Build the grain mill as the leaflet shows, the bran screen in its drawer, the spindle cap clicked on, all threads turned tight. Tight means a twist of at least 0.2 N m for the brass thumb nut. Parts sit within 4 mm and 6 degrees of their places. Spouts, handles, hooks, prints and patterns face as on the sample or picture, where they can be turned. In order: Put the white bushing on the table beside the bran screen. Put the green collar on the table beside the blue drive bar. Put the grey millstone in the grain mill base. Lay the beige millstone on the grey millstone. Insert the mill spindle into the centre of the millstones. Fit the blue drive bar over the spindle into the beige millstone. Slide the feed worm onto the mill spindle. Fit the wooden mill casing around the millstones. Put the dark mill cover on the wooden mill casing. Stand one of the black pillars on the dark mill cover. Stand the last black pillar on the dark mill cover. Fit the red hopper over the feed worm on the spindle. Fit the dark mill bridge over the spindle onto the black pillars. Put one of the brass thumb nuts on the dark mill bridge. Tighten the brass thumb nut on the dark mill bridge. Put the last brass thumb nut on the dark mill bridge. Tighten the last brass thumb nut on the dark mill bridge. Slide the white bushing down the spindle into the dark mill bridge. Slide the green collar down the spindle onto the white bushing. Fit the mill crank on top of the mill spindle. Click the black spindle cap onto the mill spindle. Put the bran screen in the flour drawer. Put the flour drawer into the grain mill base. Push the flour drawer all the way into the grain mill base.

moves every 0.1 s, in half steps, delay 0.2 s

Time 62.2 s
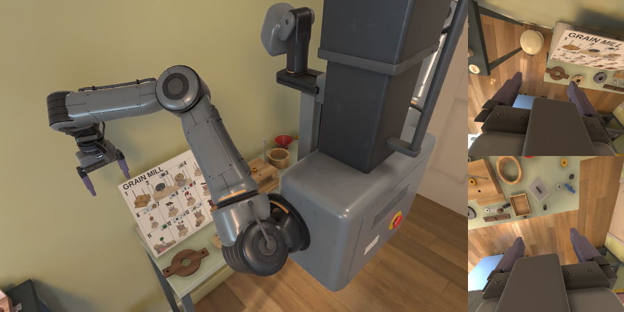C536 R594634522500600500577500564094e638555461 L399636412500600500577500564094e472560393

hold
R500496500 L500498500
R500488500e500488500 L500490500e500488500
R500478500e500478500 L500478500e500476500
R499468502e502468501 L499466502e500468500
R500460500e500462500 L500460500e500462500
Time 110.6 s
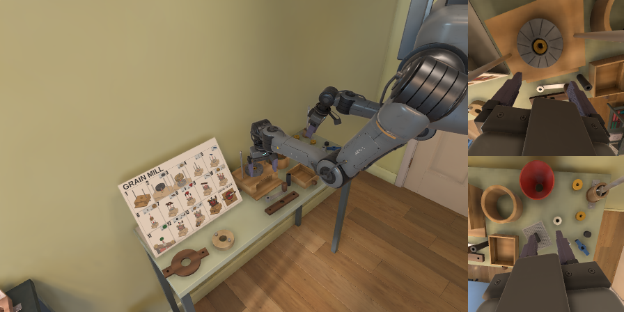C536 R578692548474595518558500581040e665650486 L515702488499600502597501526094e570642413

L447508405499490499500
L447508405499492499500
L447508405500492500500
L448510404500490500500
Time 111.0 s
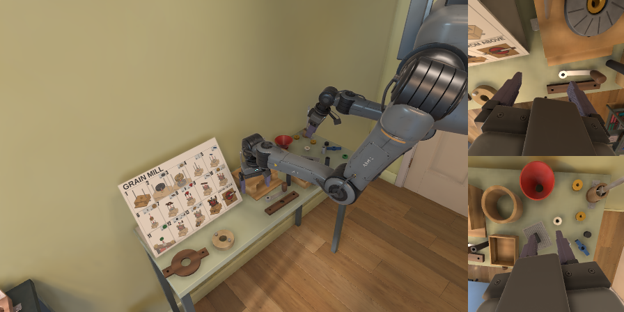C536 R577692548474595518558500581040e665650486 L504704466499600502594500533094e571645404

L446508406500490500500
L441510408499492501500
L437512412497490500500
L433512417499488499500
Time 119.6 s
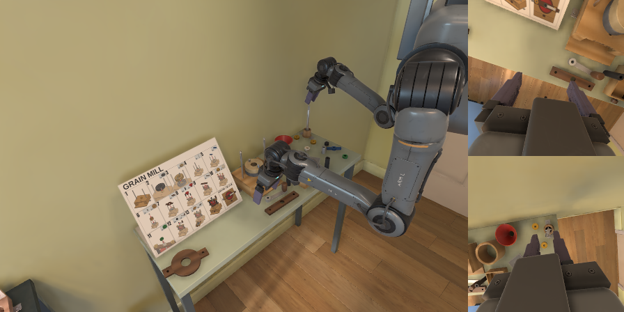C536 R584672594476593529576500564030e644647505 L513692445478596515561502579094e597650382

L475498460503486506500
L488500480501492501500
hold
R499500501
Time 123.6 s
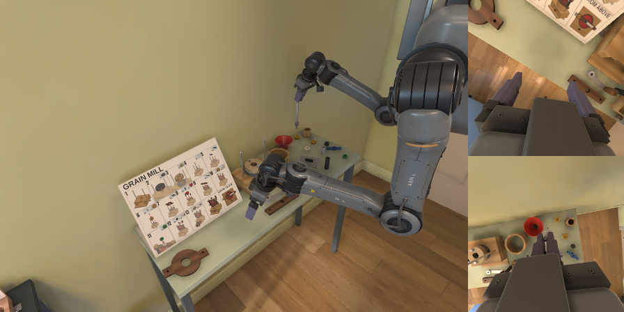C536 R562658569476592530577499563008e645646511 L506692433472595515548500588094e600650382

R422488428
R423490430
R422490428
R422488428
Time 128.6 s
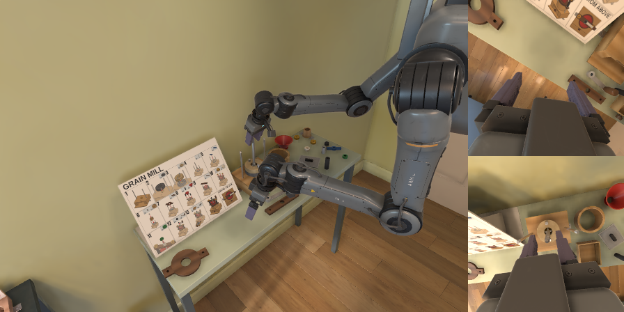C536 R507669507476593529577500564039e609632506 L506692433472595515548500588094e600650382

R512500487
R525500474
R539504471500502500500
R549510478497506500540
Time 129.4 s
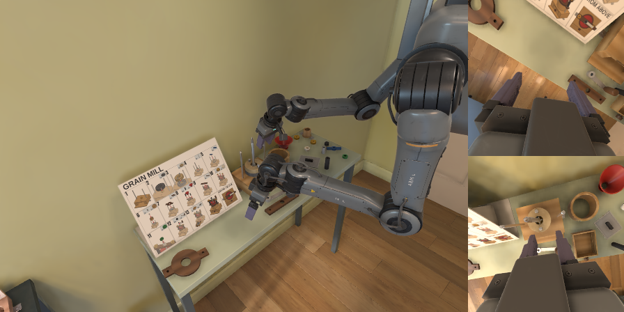C536 R523673505479594527581501558041e621639509 L506692433472595515548500588094e600650382

R586538552490520496537
R586540552490520496500
R587540553491520497500
R587538553491520497500
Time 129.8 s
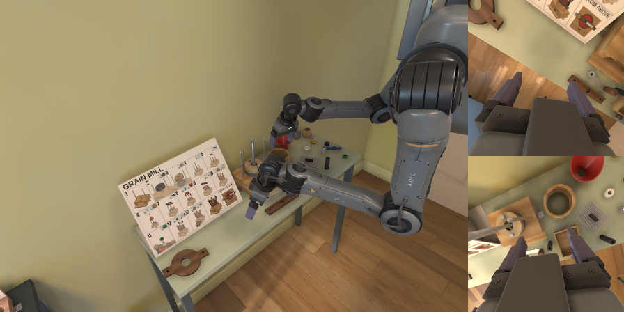C536 R543682517485596522589503545092e639645511 L506692433472595515548500588094e600650383

R587538553490520496500
R586538552490520496500
R586538552493520496500
R586540552493520496500
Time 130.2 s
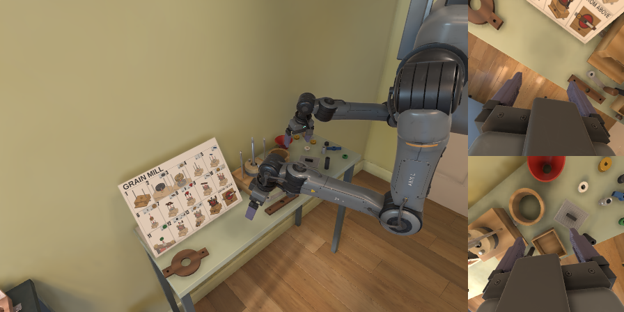C536 R562690529490598517595504531092e656648506 L506692433472595515548500588094e600650383

R586538552490520496500
R587538550490520496500
R586538552491520497500
R586538552491520497500
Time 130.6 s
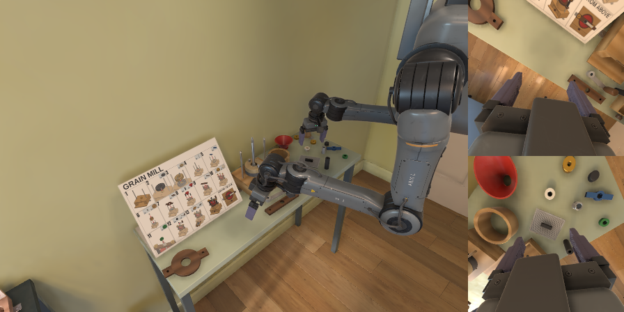C536 R582699540495599511599503515092e666650496 L506692433472595515548500588094e600650383

R585538550491520497500
R583538552493520496500
R579536548491520495500
R569532541493516496500
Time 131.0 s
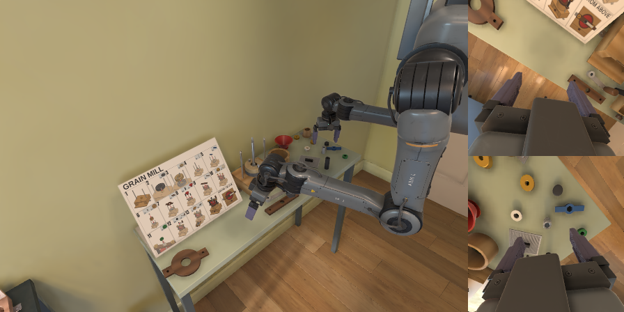C536 R601708552498600504600502499092e666650486 L506692433472595515548500588094e600650382

R546530527496510499500
R523528514499506499500
R506518506
hold
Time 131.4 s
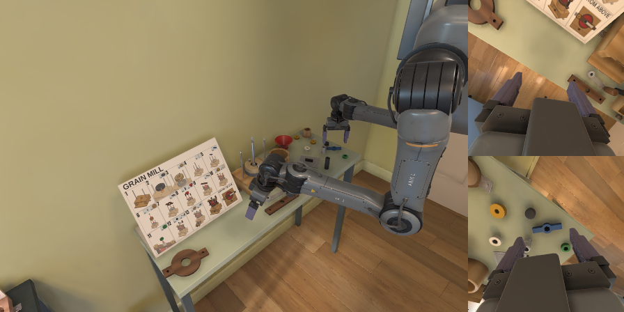C536 R612715558500600500600500490092e662650484 L506692433472595515548500588094e600650382

R500500500
hold
hold
hold
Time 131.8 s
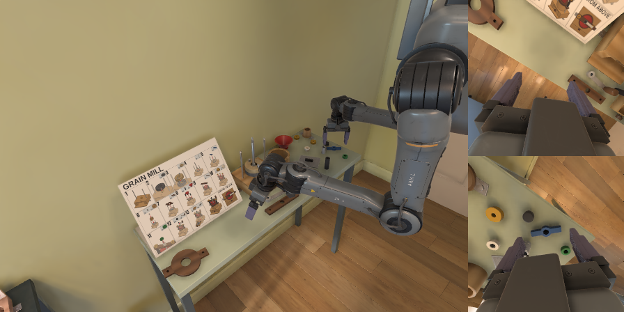C536 R612715558500600500600500490092e662650484 L506692433472595515548500588094e600650382

R500510500
R500522500
R499530499
R499532499
R500528500
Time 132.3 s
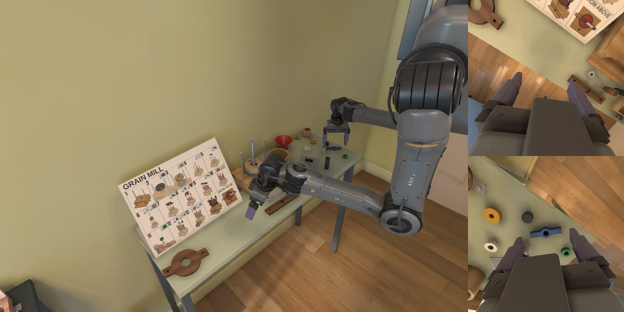C536 R612719558500600500600500490092e661650484 L506692433472595515548500588094e600650382

R499522501
R499512501
hold
R501500499
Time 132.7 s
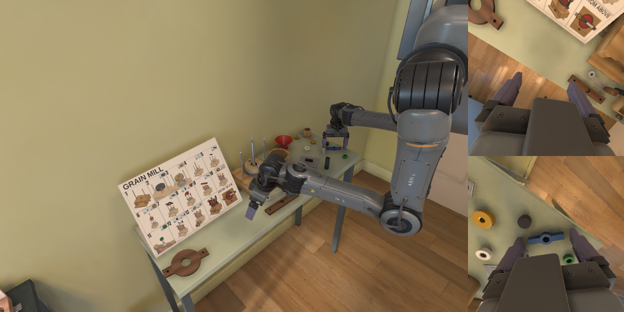C536 R612724558500600500600500490092e659650484 L506692433472595515548500588094e600650382

R501500499500500500468
hold
hold
hold
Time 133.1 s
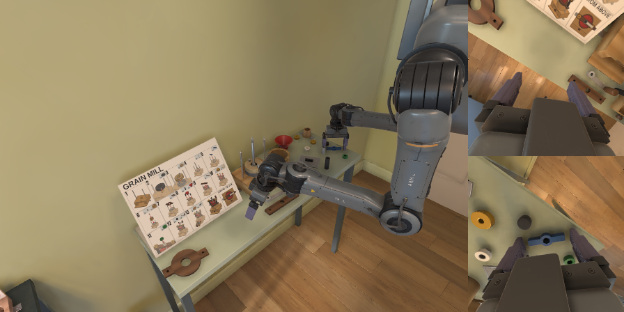C536 R612724558500600500600500490092e660650484 L506692433472595515548500588094e600650382

hold
hold
hold
hold
hold
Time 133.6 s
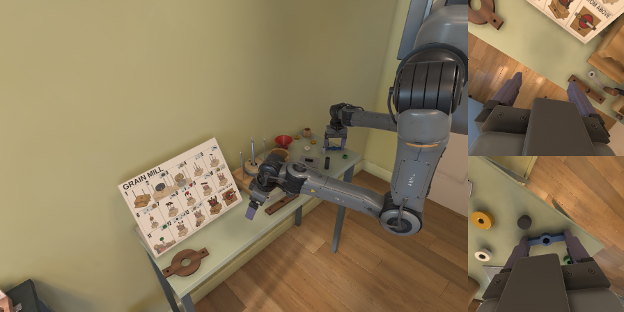C536 R612724558500600500600500490071e660650484 L506692433472595515548500588094e600650382

hold
R500482500
R501464501
R506456506500498500500
R512456508500496500500
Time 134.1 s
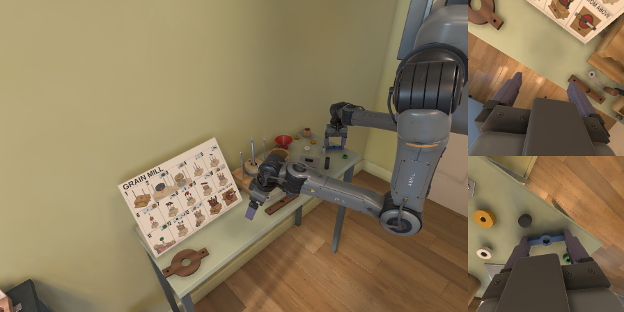C536 R612721558500600500600500490071e661650484 L506692433472595515548500588094e600650382

R516464512500486500500
R520474514500476500500
R526478516500470500500
R527480515500464500500
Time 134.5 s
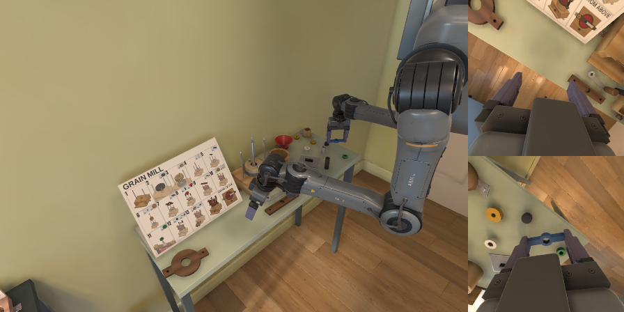C536 R615713561500600500600500501071e663650484 L506692433472595515548500588094e600650382

R513486504500462500500
R496494490499464499500
R483504478500464500500
R478514471500462500500
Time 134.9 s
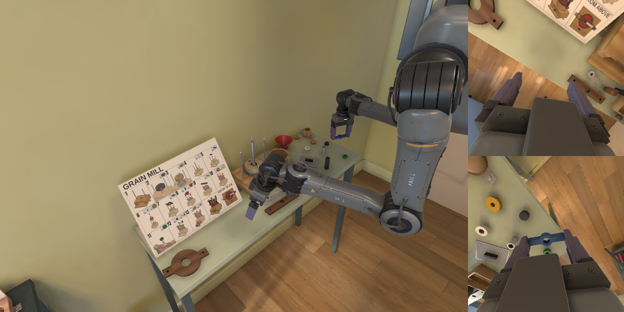C536 R618710561500600500596500529071e663650483 L506692433472595515548500588094e600650382

R488528475500462500500
R500538486500464500500
R507538493499470501500
R508534497499476501500
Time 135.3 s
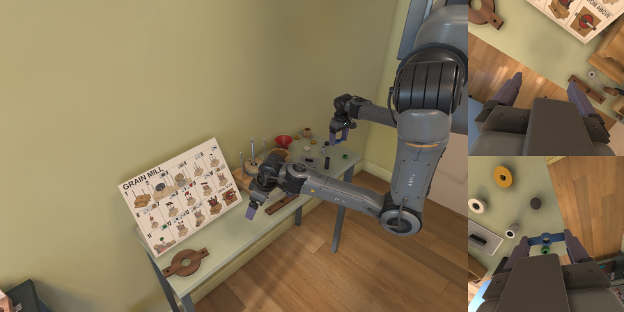C536 R616715556500600500584500555071e665649481 L506692433472595515548500588094e600650382

R504530498500486500500
R503526500
R501514501
R500504500
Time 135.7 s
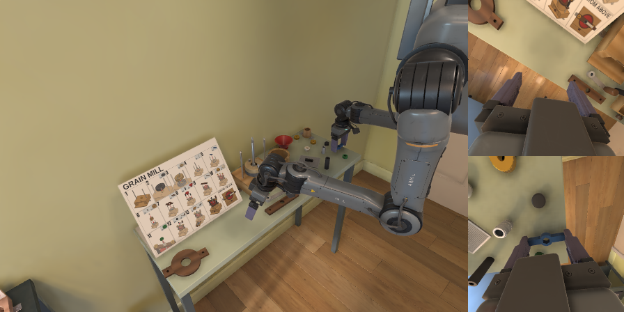C536 R617722556500600500577500564071e665649481 L506692433472595515548500588094e600650382

hold
hold
R501504501
R501508501
R500506500
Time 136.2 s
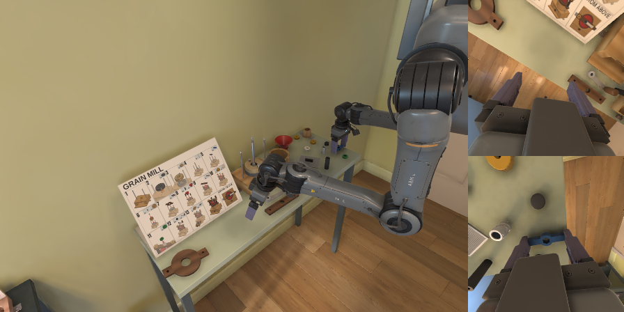C536 R617723556500600500577500564071e665649482 L506692433472595515548500588094e600650382

R500502500
hold
hold
R500500500500500500515
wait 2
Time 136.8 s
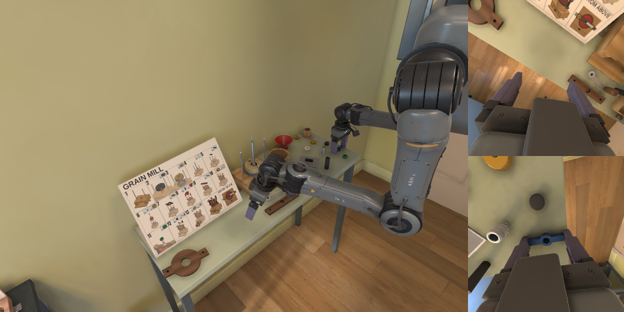C536 R617724556500600500577500564071e665649482 L506692433472595515548500588094e600650382

hold
hold
hold
hold
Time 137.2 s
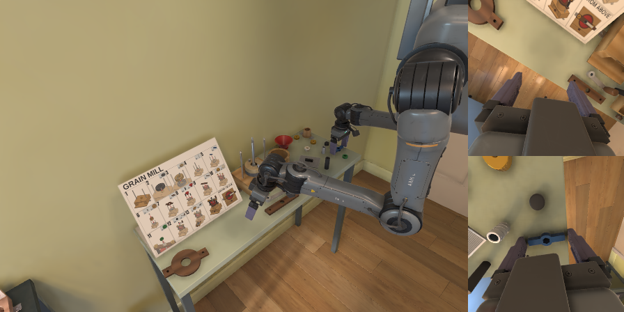C536 R617724556500600500577500564086e665649482 L506692433472595515548500588094e600650382

hold
R500490500
R500480500
R500472500
R500466500
R500470500
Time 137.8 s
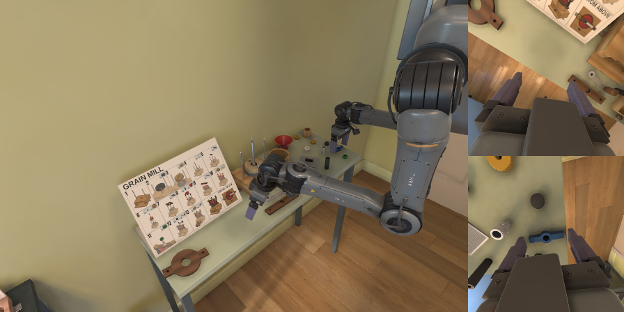C536 R617720556500600500577500564086e665649481 L506692433472595515548500588094e600650382

R500480500
R500490500
hold
hold
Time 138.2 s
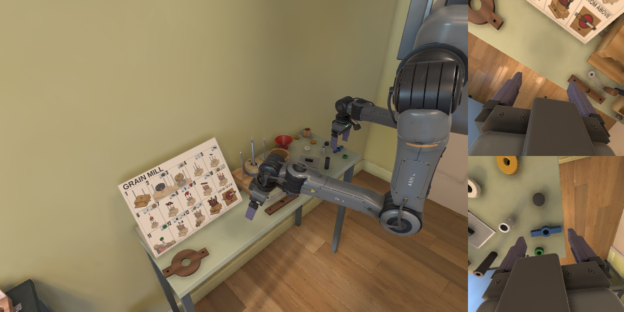C536 R617716556500600500577500564086e665649480 L506692433472595515548500588094e600650382

L500498500
R500492500e500492500 L500492500e499492499
R500478500e500478500 L500478500e499478499
R500464500e500464500 L500464500e499464499
R500452500e500458500 L500452500e500458500
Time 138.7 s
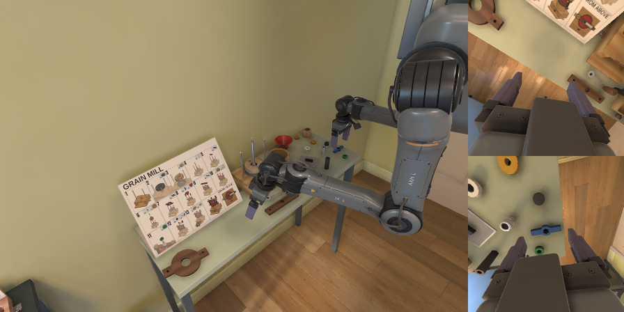C536 R617713556500600500577500564086e665647480 L506689433472595515548500588094e600648382

R500448500e500458497 L500448500e499458501
R500454500e499460499 L500454500e499460501
R499462499e500460500 L499462499e500460500
R500462500e500460500 L500462500e500460500
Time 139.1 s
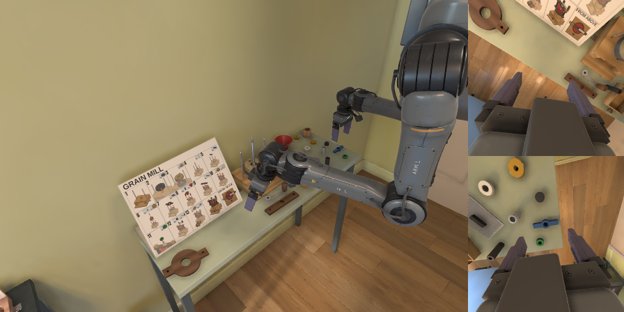C536 R617702556500600500577500564086e665638480 L506679433472595515548500588094e600638382

R500462500e500460500 L501462501e500460500
R500460500e500460500 L500460500e500460500
R500460500e500460500 L500462500e500460500
R500468500e501460501 L500468500e501460499
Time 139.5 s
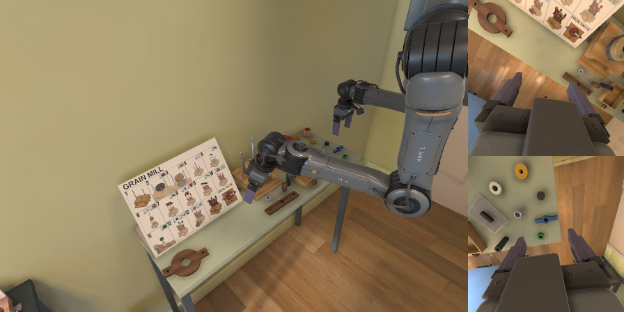C536 R617693556500600500577500564086e665629480 L506670433472595515548500588094e600629382

R500482500e501468501 L500480500e503468500
Re501486501 Le503486500
hold
hold
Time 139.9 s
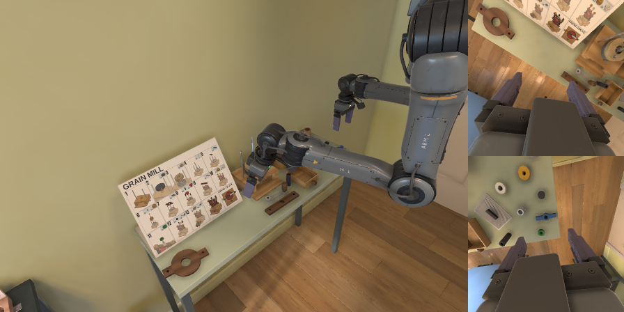C536 R617689556500600500577500564086e665622480 L506665433472595516548500588094e600623382

hold
hold
R496508496504500504506
R487520490509500508500
R478536482516500512500e532494484
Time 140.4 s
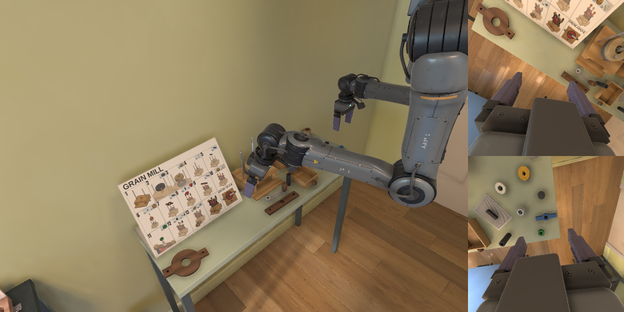C536 R617689556500600500577500564086e665623479 L506665433472595515548500588094e600623382

R473546479522500518500e549490483
R478552479525500521500e548488479
R481554485526500522500
R491552497527500523500
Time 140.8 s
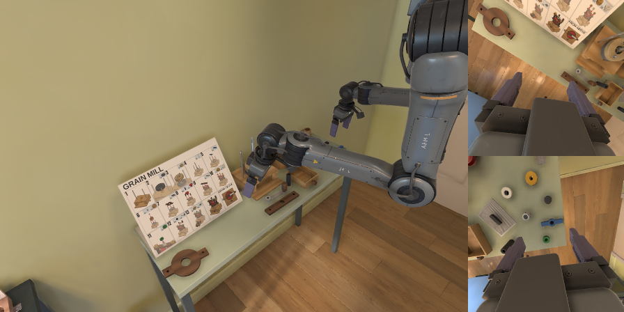C536 R612698552489598513577500564092e674621476 L506665433472595515548500588094e600623382

R506548511527500523500
R520540519526500522500
R526532525525500521500
R526522522519500515500
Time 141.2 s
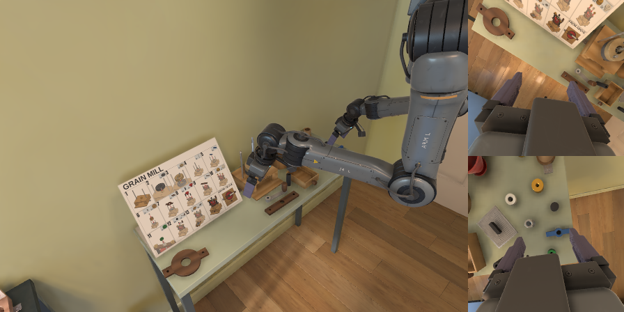C536 R611709552473591532577500564092e679619472 L506665433472595515548500588094e600623382

R517512517512500508500
R507506510
R503502503501500501500
hold
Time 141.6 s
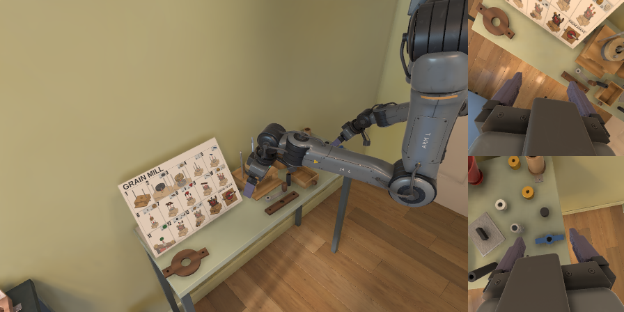C536 R616713557465583543577500564092e681618473 L506665433472595515548500588094e600623382

hold
R499510499
R500520500
R500528500
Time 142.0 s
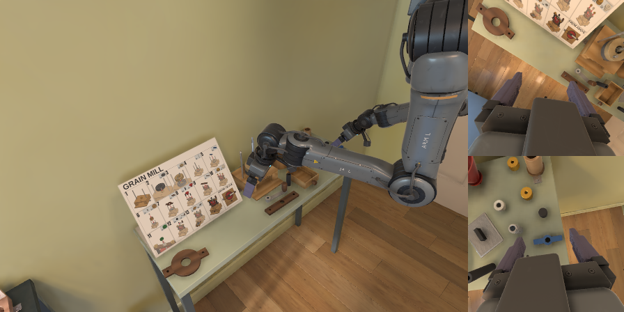C536 R616714557464583543577500564092e681618473 L506665433472595515548500588094e600623382

R500532500
R500530500500498500500
R500522500
R500510500
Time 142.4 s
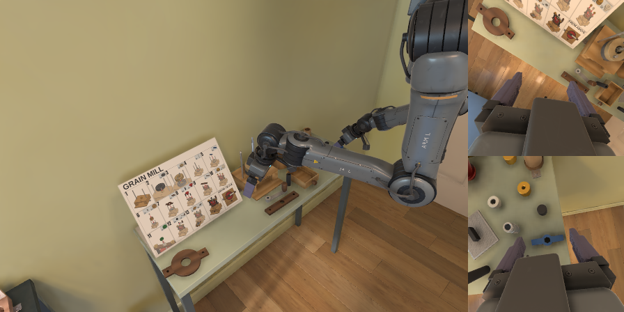C536 R616720557464583543577500564092e679620476 L506665433472595515548500588094e600623382

hold
hold
R500500500500500500469
hold
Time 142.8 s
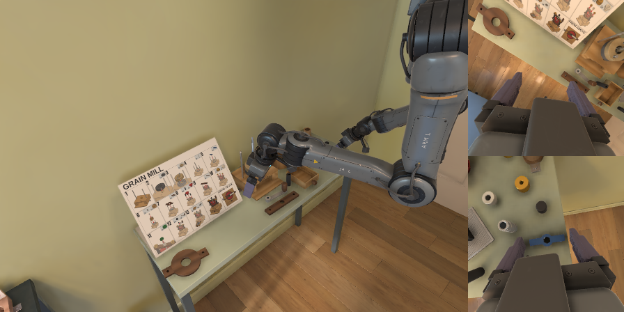C536 R616722557464583543576500565092e678620477 L506665433472595515548500588094e600623382

hold
hold
hold
hold
hold
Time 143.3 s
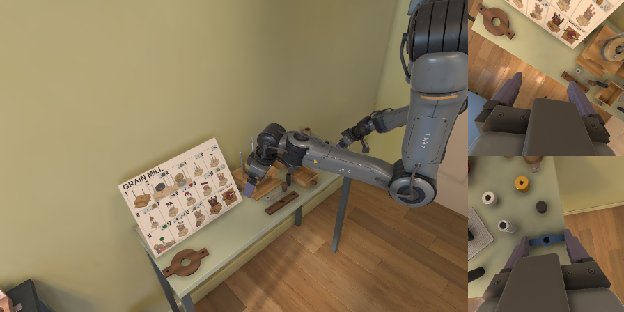C536 R616722557464583543576500565071e678620477 L506665433472595515548500588094e600623382

hold
R500484500
R500464500
R499444499499500499500
R494430497496496496500
R486416495488492489500
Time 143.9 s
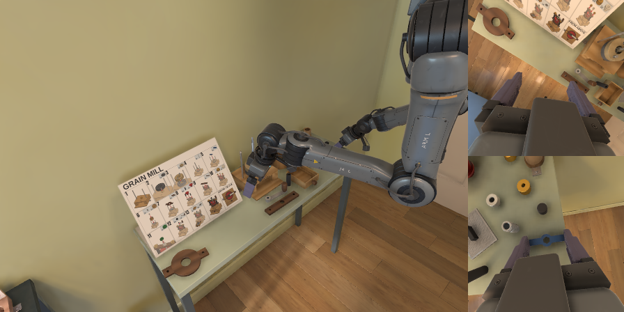C536 R616717556464583543576500564071e681619473 L506665433472595515548500588094e600623382

R480404492483488483500
R479402491481486482500
R481412491481488482500
R486432495486490486500
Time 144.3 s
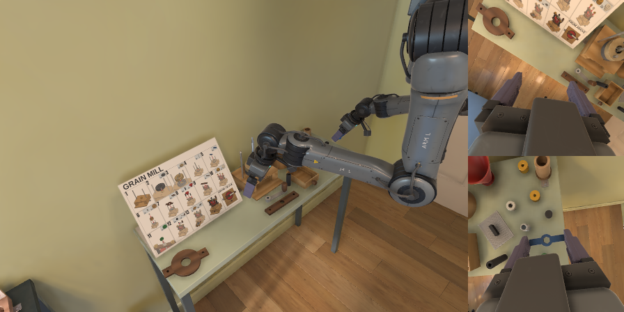C536 R613697555470590532572499570071e684617472 L506665433472595515548500588094e600623382

R489456497491494492500
R494480497496496496500
hold
hold
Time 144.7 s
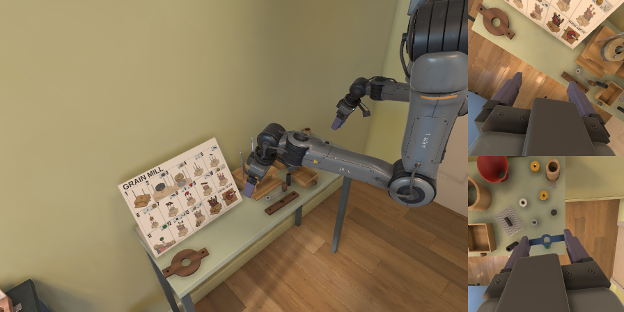C536 R610684553476595522567500574071e679619473 L506665433472595515548500588094e600623382

R500500500
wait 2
B501505500
B505516500
B509531500
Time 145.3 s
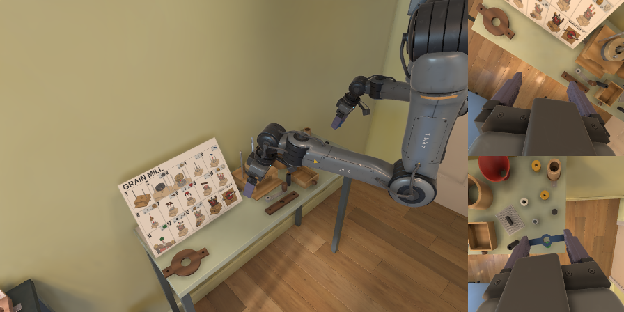C536 R610684553476595522567500574071e678619472 L506665433472595515548500588094e600623382

B512542500
B513545500
B512539500
B508527500
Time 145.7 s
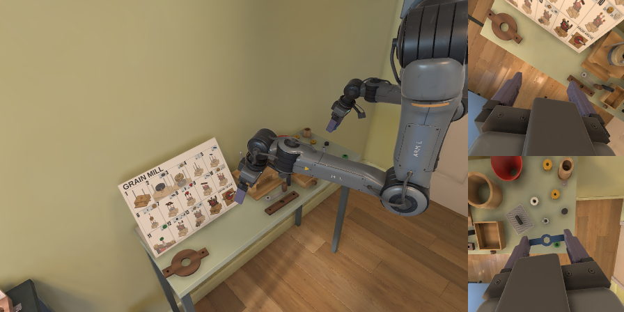C536 R599684543476595521567500575071e666619461 L494665423472595515547500588094e587623370

B503511500
hold
hold
hold
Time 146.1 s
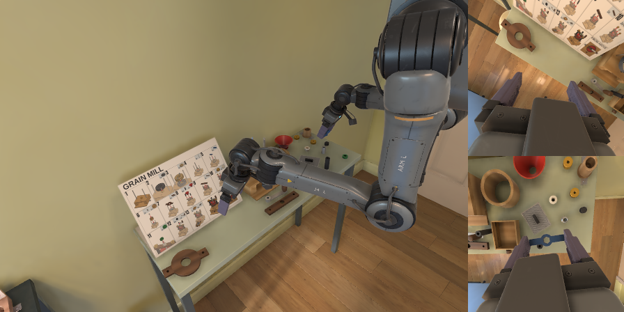C536 R591684536476595521567500574071e660619456 L486665416472595515548500588094e581623366

hold
hold
hold
R487492493
